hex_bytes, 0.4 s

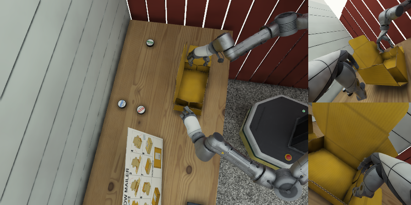R 162 1299 684, -1 100 -8, -98 0 17, 58, tips 13 15 134, 25 90 136, 6 88 134, -11 91 131. L 82 1243 361, -23 81 53, 33 58 -74, 31, tips 14 -18 123, 16 -83 125, 7 -47 80, -11 -43 71. Base. Camera 1388, -7 94 33, 100 7 0

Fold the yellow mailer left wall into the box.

80080080080080080066B80080080080080080080080080080080080081C83D89583D7ED80DAF27FD81980C7FF7F280C800800800800800800800800800
